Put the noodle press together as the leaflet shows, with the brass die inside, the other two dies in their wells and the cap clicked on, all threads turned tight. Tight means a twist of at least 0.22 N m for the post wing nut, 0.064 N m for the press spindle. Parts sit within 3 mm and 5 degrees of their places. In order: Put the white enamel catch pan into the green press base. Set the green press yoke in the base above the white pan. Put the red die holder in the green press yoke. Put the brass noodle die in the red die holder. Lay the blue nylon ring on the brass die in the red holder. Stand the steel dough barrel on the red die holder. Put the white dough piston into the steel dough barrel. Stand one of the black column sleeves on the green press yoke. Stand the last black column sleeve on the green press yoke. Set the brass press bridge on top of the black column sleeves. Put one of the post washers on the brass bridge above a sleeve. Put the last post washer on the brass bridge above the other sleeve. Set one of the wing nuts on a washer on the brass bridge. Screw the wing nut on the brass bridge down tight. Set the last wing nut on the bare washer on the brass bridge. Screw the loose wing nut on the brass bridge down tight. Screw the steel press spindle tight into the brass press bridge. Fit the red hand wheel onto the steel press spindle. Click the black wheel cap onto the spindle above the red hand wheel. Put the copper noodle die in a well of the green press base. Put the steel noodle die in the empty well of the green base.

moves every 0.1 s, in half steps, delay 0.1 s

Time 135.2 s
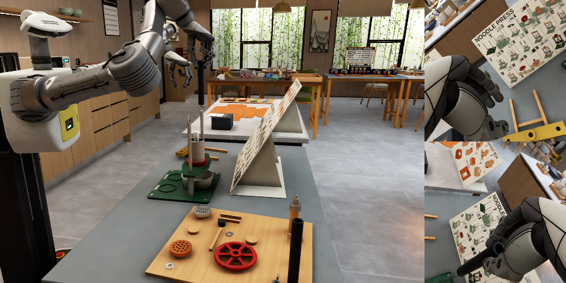C517 R491519534501600499583500555014t516535634i525564635m507564635r489547560e452516447 L465540604500600500402500520028t515471634i525427635m507427635r489457571e394512679

R498526498t498518494
R498516498t498518494
Rt498518494
Rt498518494
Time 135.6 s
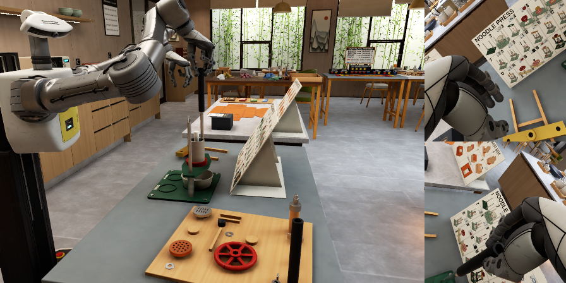C517 R491523533501600499583500555014t516535634i525564635m507564635r489547560e452518445 L465540604500600500402500520028t515471634i525427635m507427635r489457571e394512679

Rt498518494
Rt497518494
R498506498t497518494
R498522498t497518494i499492498
R498540498t497518494
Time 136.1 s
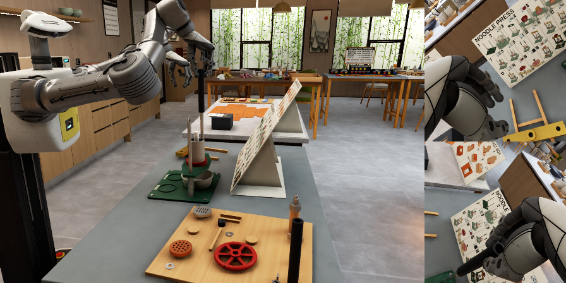C517 R491525534501600499583500555014t516535634i525564635m507564635r489547560e452520445 L465540604500600500402500520028t515471634i525427635m507427635r489457571e394512679

R498558498t497518494
R498568498t497518494
R498570498t497518494
R498568498t497518494
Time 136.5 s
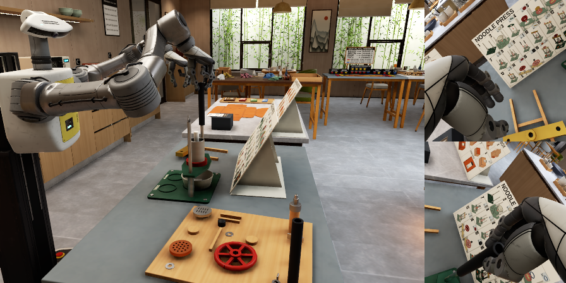C517 R491541533501600499583499555014t516535634i525564635m507564635r489547560e452529442 L466540604500600500402500520028t515471634i525427635m507427635r489457571e394512679

R498568498t497518494
R498570498t497518494
R498570498t497518494
R498564498t497518494i499492497
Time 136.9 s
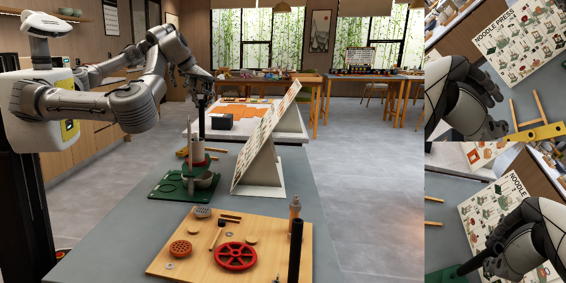C517 R491554533501600499583500555014t516535634i525564635m507564635r489547560e451539439 L465540604500600500402500520028t515471634i525427635m507427635r489457571e394512679

R498556500t497517494e495530492
R496544498t497518494e496526494
R498528498t497518494e498520498
R498516498t496517494
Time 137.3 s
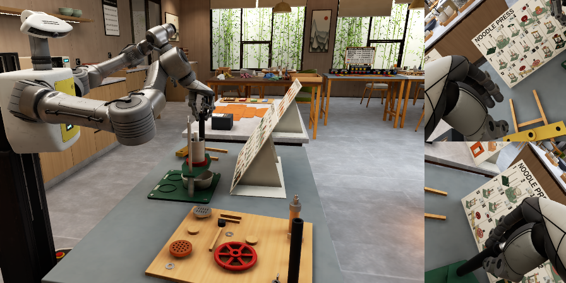C517 R491564533501600499583500555013t516535634i526564635m507564635r489547560e450544438 L465540604500600500402500520028t515471634i525427635m507427635r489457571e394512679

Rt496518494
Rt496518494
Rt496517494
Rt496517494i498493497
Rt498508498i499497499m500496498
Rt500500501i501500500m500500501
